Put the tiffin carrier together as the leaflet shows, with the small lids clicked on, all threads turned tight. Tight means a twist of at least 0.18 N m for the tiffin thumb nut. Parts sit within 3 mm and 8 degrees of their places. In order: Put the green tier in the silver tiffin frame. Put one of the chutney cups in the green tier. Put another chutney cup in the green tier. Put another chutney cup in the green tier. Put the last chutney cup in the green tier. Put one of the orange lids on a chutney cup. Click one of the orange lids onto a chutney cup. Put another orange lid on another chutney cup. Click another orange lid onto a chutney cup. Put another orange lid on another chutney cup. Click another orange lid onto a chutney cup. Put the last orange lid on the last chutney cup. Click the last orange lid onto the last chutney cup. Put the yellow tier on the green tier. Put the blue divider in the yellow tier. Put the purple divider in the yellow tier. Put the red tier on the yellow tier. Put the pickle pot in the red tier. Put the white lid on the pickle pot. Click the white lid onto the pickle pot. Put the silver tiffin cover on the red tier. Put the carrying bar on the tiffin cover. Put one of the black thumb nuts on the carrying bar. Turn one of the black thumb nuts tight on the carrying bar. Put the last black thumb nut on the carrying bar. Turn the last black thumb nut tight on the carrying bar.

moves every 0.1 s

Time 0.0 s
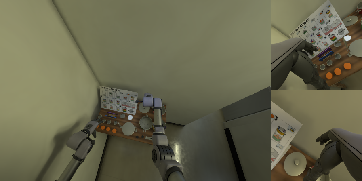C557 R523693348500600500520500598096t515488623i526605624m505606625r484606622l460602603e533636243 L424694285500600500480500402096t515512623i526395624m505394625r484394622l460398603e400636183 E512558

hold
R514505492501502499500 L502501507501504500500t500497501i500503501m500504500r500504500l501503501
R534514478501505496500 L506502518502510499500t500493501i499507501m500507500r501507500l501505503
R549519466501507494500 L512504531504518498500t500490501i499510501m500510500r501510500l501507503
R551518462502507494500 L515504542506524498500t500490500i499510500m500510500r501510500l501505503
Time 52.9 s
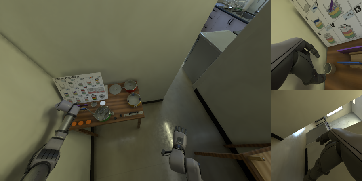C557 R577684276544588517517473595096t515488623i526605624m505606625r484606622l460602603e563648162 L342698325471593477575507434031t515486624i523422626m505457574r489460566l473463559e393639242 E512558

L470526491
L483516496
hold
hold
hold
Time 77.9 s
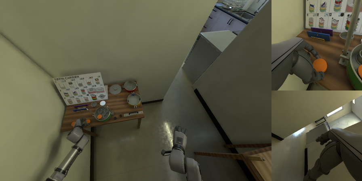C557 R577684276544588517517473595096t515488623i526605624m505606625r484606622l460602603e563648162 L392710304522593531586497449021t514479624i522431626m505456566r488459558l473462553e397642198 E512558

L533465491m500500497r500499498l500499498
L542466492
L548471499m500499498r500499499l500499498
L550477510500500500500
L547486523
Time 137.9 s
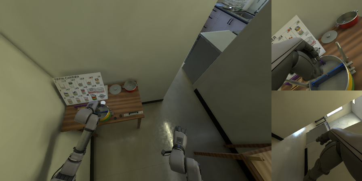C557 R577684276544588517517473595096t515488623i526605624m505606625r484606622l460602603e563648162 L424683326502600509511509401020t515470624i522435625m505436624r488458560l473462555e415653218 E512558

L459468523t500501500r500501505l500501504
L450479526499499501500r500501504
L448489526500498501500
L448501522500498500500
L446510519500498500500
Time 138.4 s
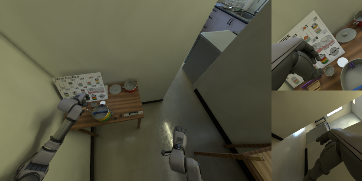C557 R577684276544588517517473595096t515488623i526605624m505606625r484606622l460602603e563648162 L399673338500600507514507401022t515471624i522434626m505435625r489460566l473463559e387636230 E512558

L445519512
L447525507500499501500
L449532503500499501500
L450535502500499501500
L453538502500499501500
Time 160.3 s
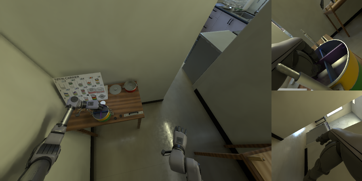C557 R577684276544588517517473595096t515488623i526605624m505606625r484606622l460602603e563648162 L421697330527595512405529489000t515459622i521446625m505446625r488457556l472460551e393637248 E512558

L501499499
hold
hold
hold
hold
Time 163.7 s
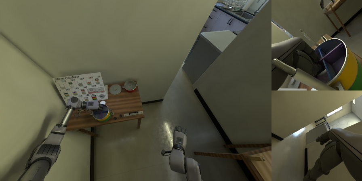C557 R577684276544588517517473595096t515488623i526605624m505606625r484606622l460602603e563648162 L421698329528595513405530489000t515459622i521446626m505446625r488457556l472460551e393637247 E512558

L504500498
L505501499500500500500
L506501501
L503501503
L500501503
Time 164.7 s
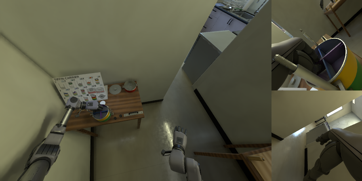C557 R577684276544588517517473595096t515488623i526605624m505606625r484606622l460602603e563648162 L421698329528595513405530490000t515459623i521446626m505447625r488457556l472460551e393636247 E512558

L503501500
L503500501t503476489i499516493
L503500501
hold
hold
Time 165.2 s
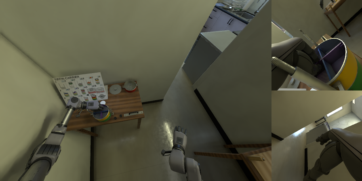C557 R577684276544588517517473595096t515488623i526605624m505606625r484606622l460602603e563648162 L422699329528595513405529490000t515459623i521446626m505447625r488457556l472460551e393637247 E512558

hold
L500502500
L500504500
hold
L500500500
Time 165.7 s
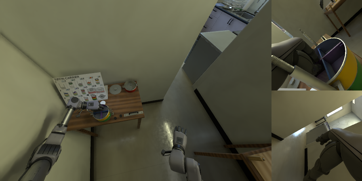C557 R577684276544588517517473595096t515488623i526605624m505606625r484606622l460602603e563648162 L422699329528595513405530490000t515459623i521446626m505447625r488457556l472460551e394637247 E512558

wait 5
L501500500t502484493i499511495m500509495
L501499500t500496499i500503499m500502499
Lt500501500i500499500m500499500
L500498500
L500496500i500499500m500499500
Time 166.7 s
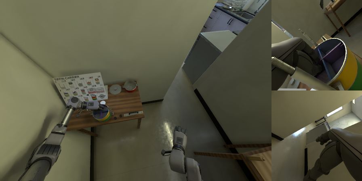C557 R577684276544588517517473595096t515488623i526605624m505606625r484606622l460602603e563648162 L422698329528595513405529489002t515462623i521444626m505445626r488457556l472460551e393637247 E512558

L500492500t500500499
L501483500t500503500i500497500m500496500
L503473501t500509500i501492499m500492499r500502504l500501503
L511461507499499500500t500511501i501492499m500492499r500501505l500501504
L521455513498496500500t500507501r500501505l500501505
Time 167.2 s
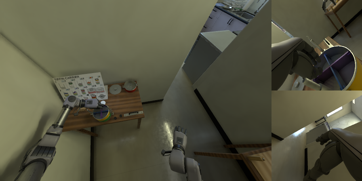C557 R577684276544588517517473595096t515488623i526605624m505606625r484606622l460602603e563648162 L423690330528595513405529489013t515467623i522439625m505439625r488458558l472461552e389634245 E512558

L534459521497493500500t500501501r500501505l500501505
L543469525497491500500r500501504l500501504
L549481528497490500500r500501503l500501503
L550490529497489501500r500501502
L552499527497489501500
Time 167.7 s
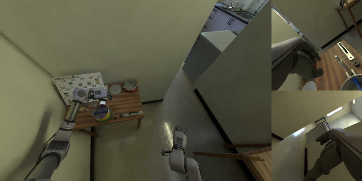C557 R577684276544588517517473595096t515488623i526605624m505606625r484606622l460602603e563648162 L445673343525596512408527472020t515471624i522435625m505436625r489460565l473462559e404641254 E512558

L554506525497490500500
L555514520497491500500
L554520515498493500500
L553525509
L552529505
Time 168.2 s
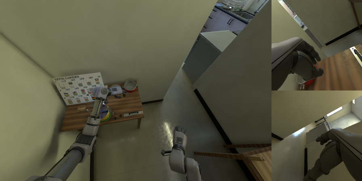C557 R577684276545588517517473595096t515488623i526605624m505606625r484606622l460602603e563648162 L472681353524597510413526459020t515471624i522435625m505436625r489460566l473462559e435646261 E512558

L552532502
L552533500
L551533500
L548531500
L542526501
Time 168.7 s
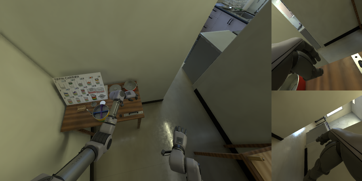C557 R577684276544588517517473595096t515488623i526605624m505606625r484606622l460602603e563648162 L496696354524597510413526459020t515471624i522435625m505436625r489460566l473462559e456644263 E512558

L534520503
L519511503
hold
hold
hold
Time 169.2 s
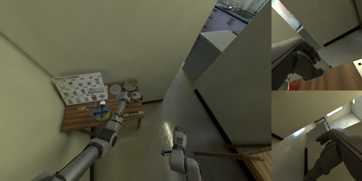C557 R577684276544588517517473595096t515488623i526605624m505606625r484606622l460602603e563648162 L508703355523597511413526459020t515471624i522435625m505436625r489460566l473462559e462640267 E512558

hold
hold
hold
L499500501
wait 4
Lt500504501i500494502m500497501r500500501
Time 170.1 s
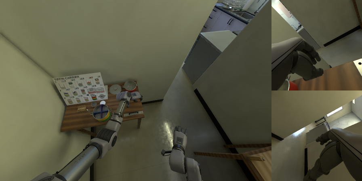C557 R577684276544588517517473595096t515488623i526605624m505606625r484606622l460602603e563648162 L508703356523597511413526459020t515471624i522435625m505436625r489460566l473462559e462640267 E512558

Lt500517502i502481503m500487502r500501513l501502506
Lt500531501i503468501m500473502r500492537l500500526
Lt500534498i503469497m500467500r497456552l496475546
Lt500525496i502480496m500472498r495440540l489444539
Lr496451515l488442515
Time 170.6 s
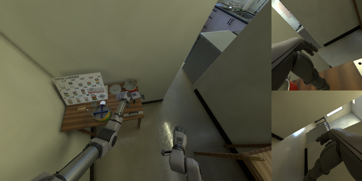C557 R577684276544588517517473595096t515488623i526605624m505606625r484606622l460602603e563648162 L508703356523597511413526459094t515508624i526398625m505400627r486422622l469437609e462640267 E512558

Lt500505499r498473500l493466497
Lr499488498l497488495
Ll498492496
hold
B502496505
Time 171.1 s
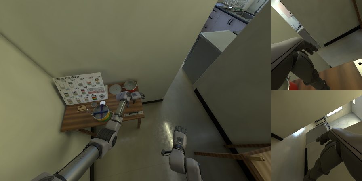C557 R577684276544588517517473595096t515488623i526605624m505606625r484606622l460602603e563648162 L508703356524597511413526459096t515512623i526395624m505394625r484394622l461401605e462640267 E512558

B507488514
B513479525
L503499501 B518470535
B523462544
B527456552
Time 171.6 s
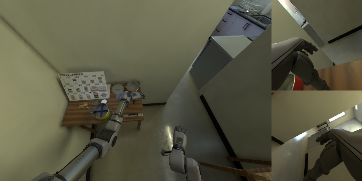C558 R573685266544588517516473595096t515488623i526605624m505606625r484606622l460602603e556649151 L504704346524597511413526459096t515512623i526395624m505394625r484394622l461400604e457641257 E512558

B531451558
B535446565
B538442569
B539441570
B539440572
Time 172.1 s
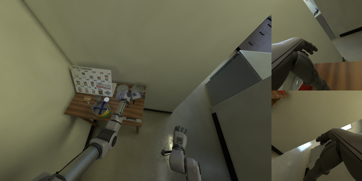C557 R578681276544588518515473595096t515488623i526605624m505606625r484606622l460602603e561645159 L508700355523597511413526458096t515512623i526395624m505394625r484394622l461400604e461637265 E512558

B539440573
B537444569
B535447564
B532451559
B528455554
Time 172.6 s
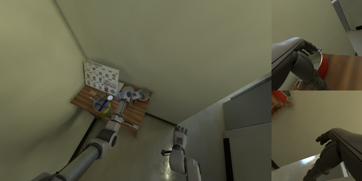C558 R575684262545588516518473595096t515488623i526605624m505606625r484606622l460602603e559648149 L507703343524597510412526460096t515512623i526395624m505394625r484394622l461400604e460641254 E512558

B523462545
B519469537
B514477527
B508486516
hold
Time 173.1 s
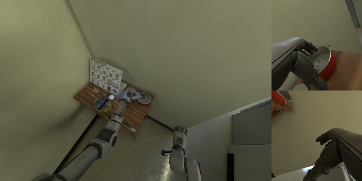C558 R575684268545588517518473595096t515488623i526605624m505606625r484606622l460602603e559648154 L507703348524597511412526460096t515512623i526395624m505394625r484394622l461400604e459641260 E512558

hold
hold
hold
hold
hold
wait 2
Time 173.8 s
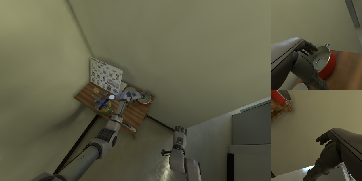C558 R575684268544588517518473595096t515488623i526605624m505606625r484606622l460602603e559648154 L506703348524597511412526460096t515512623i526395624m505394625r484394622l461400604e460641260 E512558

hold
L501500500t500494501i500504501m500501500r500501500l500501501
L501500500500499500500t500491501i499508501m500505500r500504500l501504502
Lt500489501i499511501m500508500r501507500l501507503
L501500500t500489500i499510500m500510500r501509500l502508503
Lt500489500i499510500m500510500r501510500l501507503
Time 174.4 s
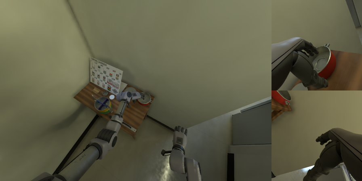C558 R575684267544588517518473595096t515488623i526605624m505606625r484606622l460602603e559648154 L507703348524597511412526459080t515500624i525407626m505402625r485402622l462407607e460641259 E512558

Lt500489500i499510500m500510500r501510500l501506502
Lt500489500i499510500m500511500r501511500l502508501
Lt500489500i499510500m500511500r501511500l502509500
Lt500495500i499510500m500511500r501511500l502509500
Lt500497500i500505500m500510500r501510500l501505500
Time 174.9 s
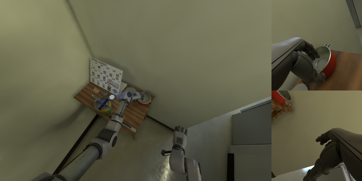C558 R575684268544588517518473595096t515488623i526605624m505606625r484606622l460602603e559648154 L507703348524597511412526459046t515484624i523425626m505421625r486421622l465421609e460641259 E512558

Lt500498500i500504500m500505500r500505500l501506500
Lt500497500m500504500r500504500
Lt500497500i500501500
Lt500493499i500504499m500503499
Lt500499500i500500499m500501500
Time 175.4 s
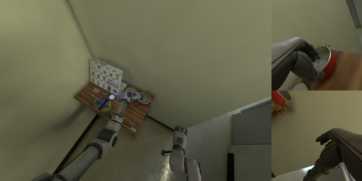C558 R575684267544588517518473595096t515488623i526605624m505606625r484606622l460602603e559648154 L507703348524597511412526459035t515478624i523429625m505427625r487426622l466426609e460641259 E512558

Li500499500
L500501500
hold
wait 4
L499507501
L498518502500499501500
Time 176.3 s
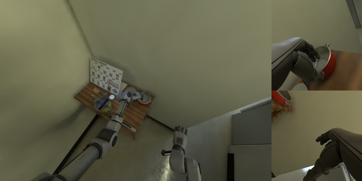C558 R575684267545588517518473595096t515488623i526605624m505606625r484606622l460602603e559648154 L507704348524597511412526459038t515480624i523427625m505427625r487426622l466426609e460640260 E512558

L497523502
L499521500
L500516500
L500511500
L500505500
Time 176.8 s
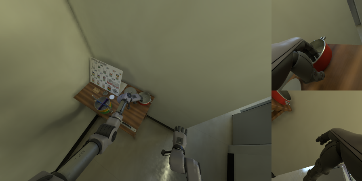C558 R575684267545588517518473595096t515488623i526605624m505606625r484606622l460602603e559648154 L506714349523597511413525458038t515480624i523427625m505427625r487426622l466426609e459637265 E512558

hold
L500501500
hold
hold
Lr500501500l500501500
Lt500497500i500503500m500504500r500504500l501504500
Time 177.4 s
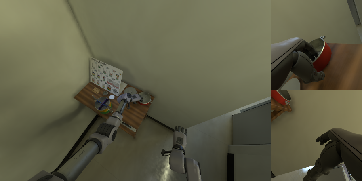C558 R575684267544588517518473595096t515488623i526605624m505606625r484606622l460602603e559648154 L506714349523597511413525458038t515480624i523427625m505427625r487427622l466426609e459636266 E512558

Lt500495500i500505500m500505500r500505500l501505500
Lm500505500r500506500l501505500
Lt500496500i500505500m500505500r500506500l501505500
Lt500496500i500505500m500505500r501506500l501505500
Li500505500m500505500r501506500l500499500
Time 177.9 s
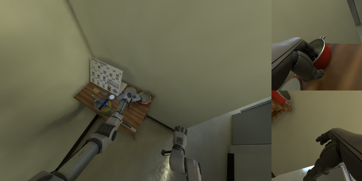C558 R575684268545588517518473595096t515488623i526605624m505606625r484606622l460602603e559648154 L506714349523597511413525458024t515474624i522434625m505435625r488436622l468434609e459636266 E512558

Lt500496500i500505500m500505500r501506500
Lt500496500i500505500m500505500r501506500
Lt500496500i500505500m500505500r501506500
Lt500496500i500505500m500505500r501506500
Lt500496500i500505500m500505500r501506499
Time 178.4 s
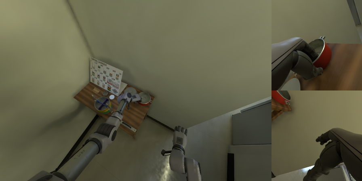C558 R575684268545588517518473595096t515488623i526605624m505606625r484606622l460602603e559648154 L506714349523597511413525458010t515468624i521442625m505443625r489445622l467431609e459636266 E512558

Lt500496500i500505500m500505500r500502499
Lt500496500i499506500m500505500
Lt500496500
Lt500499500i500502499m500501500
Lt502476490i499514493m500506496r500502499l500501500
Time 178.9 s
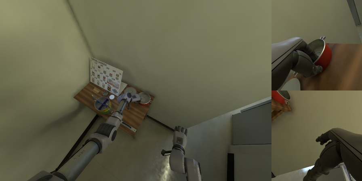C558 R575684268544588517518473595096t515488623i526605624m505606625r484606622l460602603e559648154 L506714349523597511413525458001t515464625i521447626m505449626r489447621l467431609e459636266 E512558

Lt506457474i498525486m500512493r500505498l500502500
Lt510449460i497532480m500515490r501507497l500503500
Lt509453465i498531481m500514491l500503500
Lt507459473i498528484m500513492r500506497l500503500
L500497500t506464479i498526487m500512494
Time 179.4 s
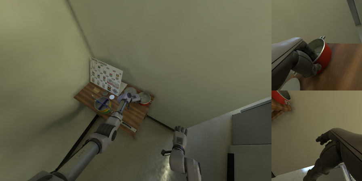C558 R575684267544588517518473595096t515488623i526605624m505606625r484606622l460602603e559648154 L506714349523597511413525458000t515459623i521447625m505450625r489448621l468435609e459636266 E512558

L500494500r500505498l500502500
L498489501l500502500
L495481502
L487471505
L477462508t506461476i498527485m500512493r500506497l500503500
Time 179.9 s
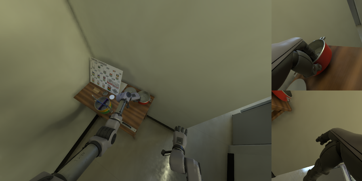C558 R575684267544588517518473595096t515488623i526605624m505606625r484606622l460602603e559648154 L504707349522597511413525458000t515460623i521447626m505450625r489448621l468436609e458640262 E512558

L468456511501501499500t508456470i498530482m500514491l500503499
L463455512t509453465i497533480m500515490r501507497l500503499
L458455513500501499500t510451462i497534479m500516490l500503499
L455458513l499501500
L454461513i497534478r501507497l499501500
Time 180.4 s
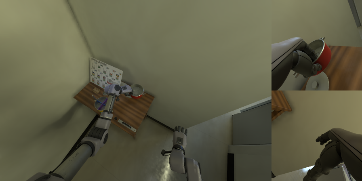C558 R575684268544588517518473595096t515488623i526605624m505606625r484606622l460602603e559648154 L484684355523597511412525459000t515460623i521447626m505450625r489449621l469438609e445641263 E512558

L451462512500501499500
L448465511
L447469508
L446472505r501508496l499502500
L444475502501501500500t509452463l499502500
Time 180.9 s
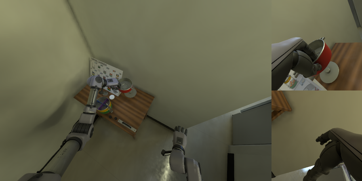C558 R575684267544588517518473595096t515488623i526605624m505606625r484606622l460602603e560648154 L460668360524597511412526460000t515460623i521447626m505450625r489449621l469438609e424636268 E512558

L441479498l499502500
L442485492500501499500l499502500
L441491484l499502500
L444496476500501499500l499502500
L447503468l499503499
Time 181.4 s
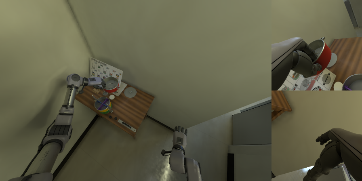C558 R575684268544588517518473595096t515488623i526605624m505606625r484606622l460602603e560648154 L428660354524596511411526462000t515460623i521447626m505451625r489449621l469438609e399630262 E512558

L452508461m500515490l499503499
L460514455500501500500l498502500
L468517451l498501500
L477519456500502499500l498501500
L485520464t510452463l498502500
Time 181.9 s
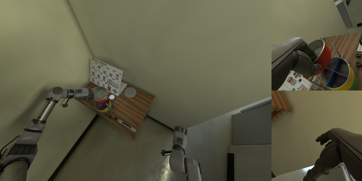C558 R575684268544588517518473595096t515488623i526605624m505606625r484606622l460602603e560648154 L409666333524597511411526463000t515460623i521447626m505451625r489449621l469439609e372620240 E512558

L493515480l498502500
L498508492l498502500
Ll498503499
Ll498503499
Ll497502500
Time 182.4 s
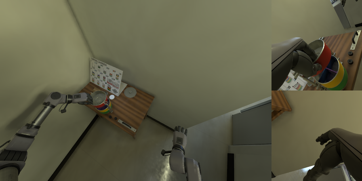C558 R575684268544588517518473595096t515488623i526605624m505606625r484606622l460602603e559648154 L406671326525596510411527464000t515460623i521447626m505451624r489450621l469440609e369617235 E512558

Lm500515491l497501500
L502500501501499499500l497501500
L502501501l497502500
L501503501t509452464l497502500
L500505501l497502500
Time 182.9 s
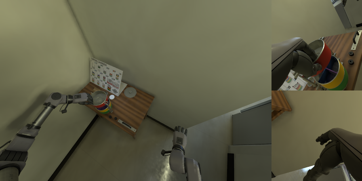C558 R575684267545588517518473595096t515488623i526605624m505606625r484606622l460602603e559648154 L407672326525596511411527463000t515460623i521447626m505451625r489449621l469439609e370618235 E512558

L500509501l497502499
L500512500l497502499
L501514500l496501500
L500513501l496500500
L501510502l496500500
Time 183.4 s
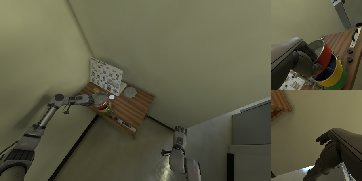C558 R575684267545588517518473595096t515488623i526605624m505606625r484606622l460602603e559648154 L407678326525596511411527463000t515460623i521447626m505451625r489449621l469438609e373623236 E512558

L501506501l496501500
L501503498l496501500
L499502497l496501500
L498501498l500502500
L497501500
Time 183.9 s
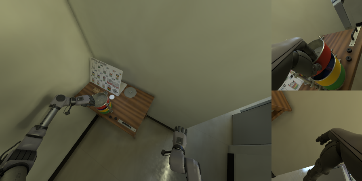C558 R575684268544588517518473595096t515488623i526605624m505606625r484606622l460602603e559648154 L407680326525596511411528463000t515460623i521447626m505451625r489449621l469438609e374624236 E512558

L498502502
L499502502
L501502501
hold
hold
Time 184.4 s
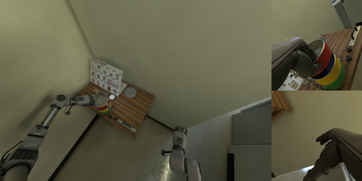C558 R575684267545588517518473595096t515488623i526605624m505606625r484606622l460602603e559648154 L407681326525596511411527463000t515460623i521447626m505451625r489449621l469439609e375625236 E512558

hold
L501500499499500502500
L501501499498500505500
L501504500
L500507500
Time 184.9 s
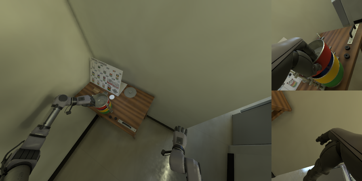C558 R575684267545588517518473595096t515488623i526605624m505606625r484606622l460602603e559648154 L407683326521597509410523463000t515460623i521447626m505451625r489449621l469439609e376626236 E512558

L500508500500500500500
L500507500t509453465i497535477m500514491l500502500
L500506500
L500504500
L501503500l500503499
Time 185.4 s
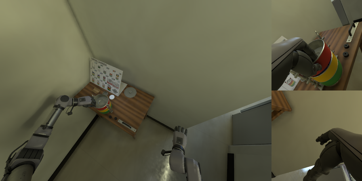C558 R575684268545588517518473595096t515488623i526605624m505606625r484606622l460602603e559648154 L407686326520597509410522463000t515460623i521447626m505451625r489449621l469439609e378628237 E512558

L503502501
L502503501
L501503500l499501500
L500504500500500500500
L499503500499500502500
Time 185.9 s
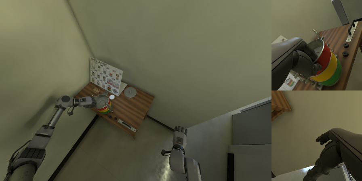C558 R575684267544588517518473595096t515488623i526605624m505606625r484606622l460602603e559648154 L407688326520598509410522463000t515460623i521447626m505451625r489450621l469440609e379629237 E512558

L499502500l499502500
Ll499502500
Ll499502500
Ll499502500
Ll499502499
Ll499503499
Lt504473487i498519491m500507496r500504498l499501500
Lt501500500i500501500m500501500r500500501l500500501
Lt500501500i500499500m500499500r500499500l500499500
